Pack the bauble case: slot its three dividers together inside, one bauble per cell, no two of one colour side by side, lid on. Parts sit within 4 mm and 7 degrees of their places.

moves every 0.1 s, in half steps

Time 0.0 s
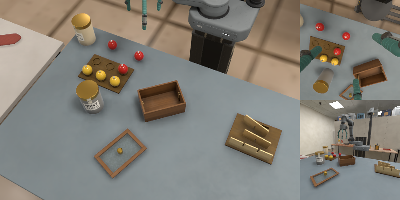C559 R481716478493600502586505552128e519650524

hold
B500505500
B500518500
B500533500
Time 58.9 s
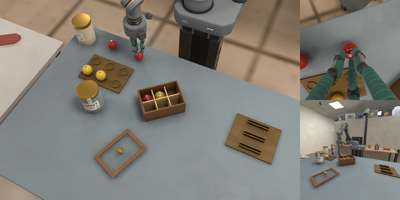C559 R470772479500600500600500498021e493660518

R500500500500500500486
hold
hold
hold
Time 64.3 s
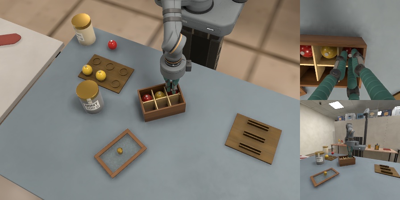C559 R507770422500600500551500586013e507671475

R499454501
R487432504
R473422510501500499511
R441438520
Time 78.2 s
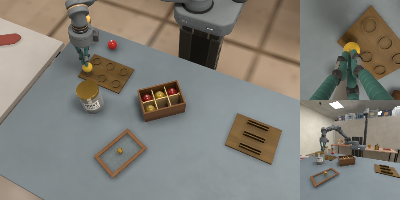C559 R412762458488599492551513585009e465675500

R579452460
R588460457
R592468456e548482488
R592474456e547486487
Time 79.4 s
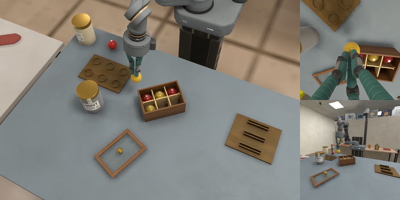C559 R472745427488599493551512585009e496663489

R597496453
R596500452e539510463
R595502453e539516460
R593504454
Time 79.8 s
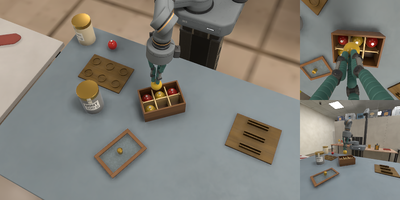C559 R493745416488599493551512585009e505664479

R583512459
R572518464
R551522474
R528522486
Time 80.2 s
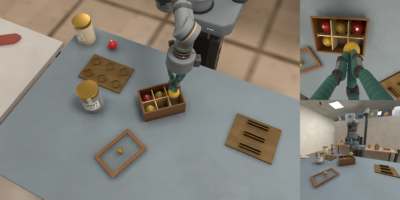C559 R509749408488599494551511585009e512667471

R511514494
hold
hold
R500500500
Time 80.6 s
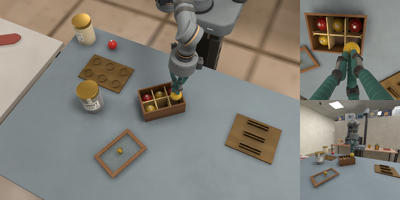C559 R511750408489599493551512585009e513668470

R500502500
R500516500500500497500
R501532501
R500546500
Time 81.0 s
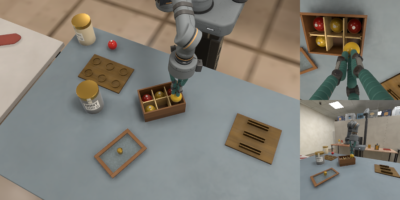C559 R511755408490599493551511585009e513669470

R500554500
R500556500
R500552500
R500538500e499524496
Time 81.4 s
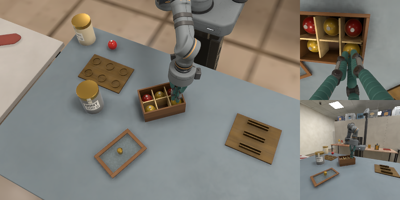C559 R511767408490599494551511585009e513674468

R501528501e500520500
R501516501e500510500
R500510500e500500500
R499504499e499500499
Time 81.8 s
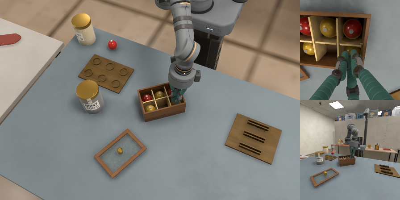C559 R511770408490599493551511585009e513676467

hold
hold
hold
R499502499501500501505
hold
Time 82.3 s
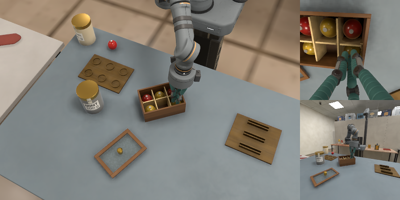C559 R511770408490599493551511585009e513676467

hold
hold
R500488500
R500466500
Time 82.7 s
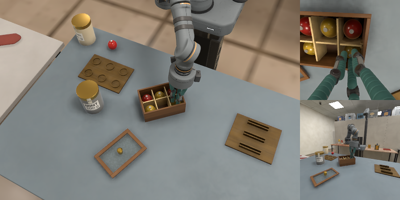C559 R511769408489599494551511585014e513676467

R499440501
R500420503
R483424520500500500511
R458446551501500499500
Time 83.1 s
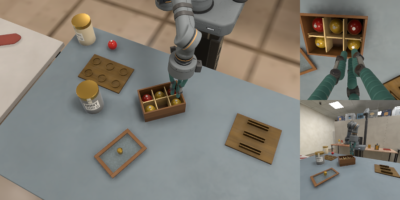C559 R510754409490599493551511585014e512669472

R437470575
R430484585503502497500
R431492584503500497500
R432496579503500497500
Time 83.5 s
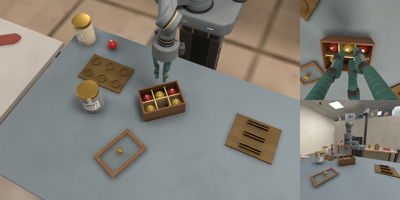C559 R495750427491599494551510585025e504662488

R434500581504500496500e469490565
R432502582
R431502584503500497500
R430504582
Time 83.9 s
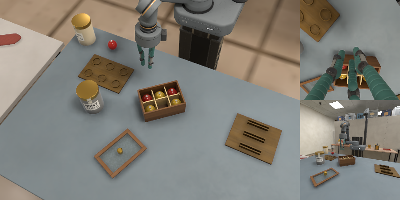C559 R480750445494600495551507586025e498659503

R431506581504500499500
R431508581504500499500
R434510581503502497500
R431510581503502497500
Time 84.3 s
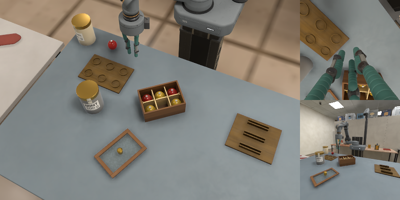C559 R465752464496600497552505586025e494657515

R431512581503500497500
R431514581503500497500
R432518579504500499500
R434520581504500499500
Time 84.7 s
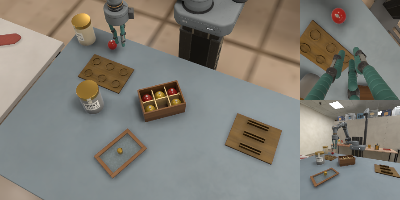C559 R450755482499600499552502586025e488657523

R438522574e470518530
R444526565501500499500
R459528552
R472530531
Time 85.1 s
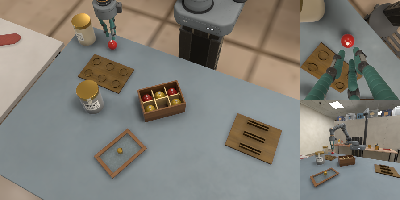C559 R438760497501600499551500586025e481661528

R486522514
R496510504
R499500501501500501500
hold
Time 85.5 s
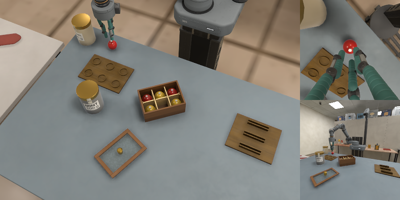C559 R436763499500600500552500586025e479662528

R500500500
R501510499500500500496
R501528499
R500536500
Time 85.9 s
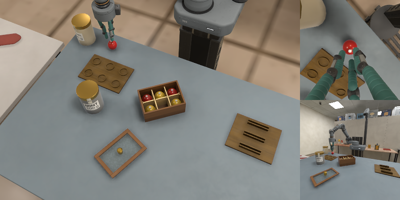C559 R436766499500600500551500586021e478663528

R500532500
R500524500e489502489
R501514501e491496489
R499506499
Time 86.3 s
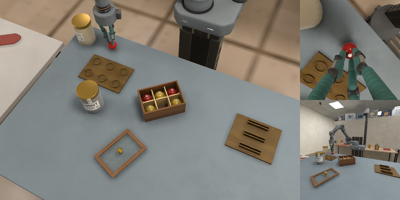C559 R437772499500600500552500586021e476664526

hold
R501500501
R501500501500500500486
hold
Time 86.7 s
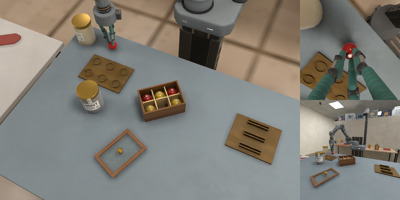C559 R436772499500600500552500586020e476664526

hold
hold
hold
hold
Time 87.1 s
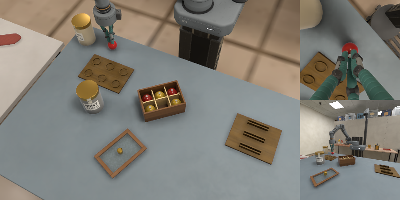C559 R436772499500600500552500586009e476664526

hold
hold
R500478500
R504454496
R517444474500496500500
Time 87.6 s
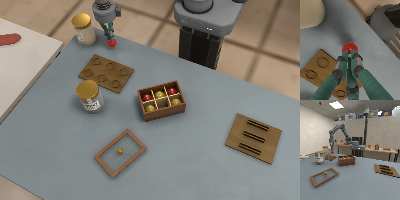C559 R437766498500600500551500586008e478662527

R534446449501492499500
R545454426501490499500
R552466416500488500500
R556472415500486500500
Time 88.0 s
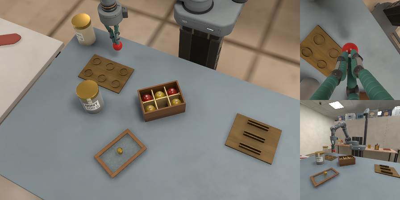C559 R447756482500600500544500590008e484658521

R558476416500486500500
R558478413500486500500
R556480412500486500500
R556482412499486499500
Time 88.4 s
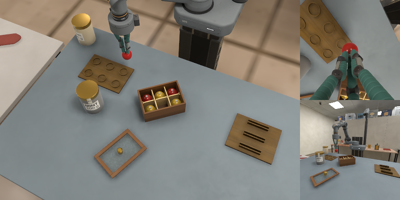C559 R460751462500600500534500594008e489657511

R556484412500484497500
R556484412500484500500
R556488412500486500500
R558488413499486499500
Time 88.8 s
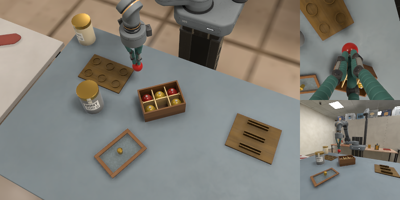C559 R472748443500600501523499597008e492659497

R558490413499486499500
R558492413500486500500e520522432
R558494411500486500500e521526428
R558496411497486500500e524524425
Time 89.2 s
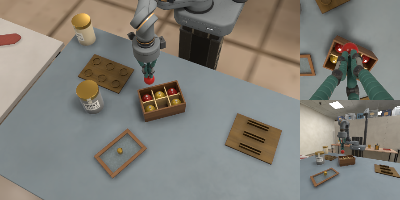C559 R485746423500600501512499599008e497664481

R556500412497486500500e527526428
R551506423499488501500
R542512435499490501500
R530518453497492500500
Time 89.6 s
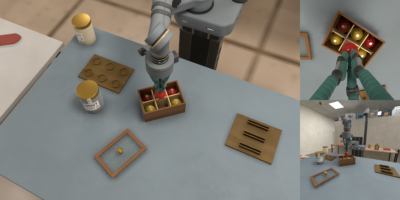C559 R495748407500600501503499600008e503669465

R518522470499496499500
R507514487
hold
hold
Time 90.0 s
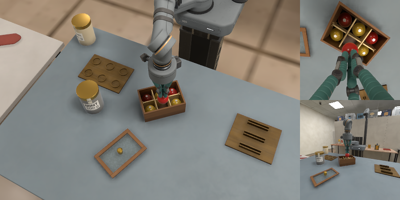C559 R497751404500600501502499600008e504672462

hold
R500516500
R500532500
R499546501
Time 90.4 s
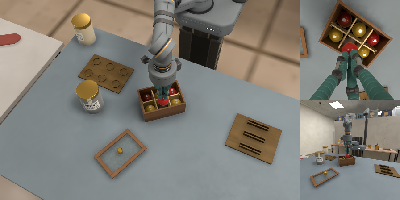C559 R497755404500600500502500600008e504673461

R499554501
R501558501
R500552500
R500540500
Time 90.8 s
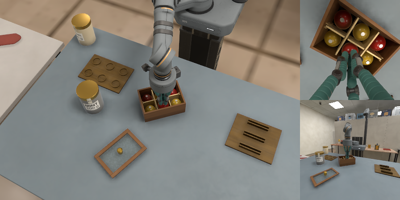C559 R497767404500600501502499600008e503677460

R500526500
R500514500
R500510500
hold
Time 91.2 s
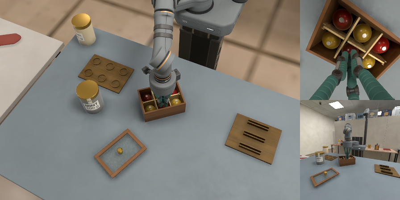C559 R497771404500600500502500600008e503678459

hold
hold
R500500500500498500505
hold
hold
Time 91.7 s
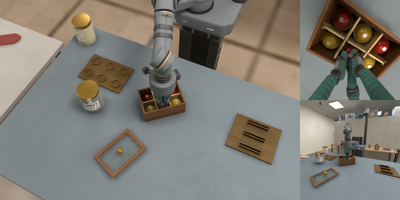C559 R497771404500600500501500600014e503678459

hold
R500488500
R500464500
R496440496499500501500
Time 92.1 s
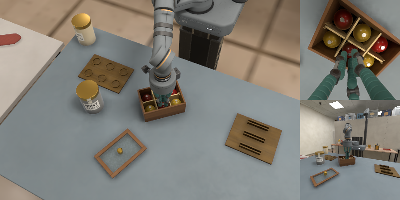C559 R497767404500600500501500600014e503677460

R487422487
R470422470494494506540
R453438448486484514540e497498494
R439458434480476520540
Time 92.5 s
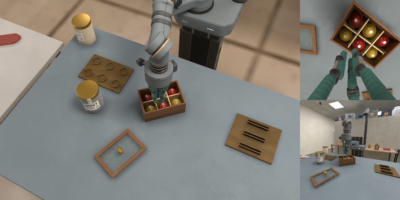C559 R491751397495600494496506600018e503673460

R432478430479474521539
R429494424479476521500
R429506421479476521500
R429514421477476520500
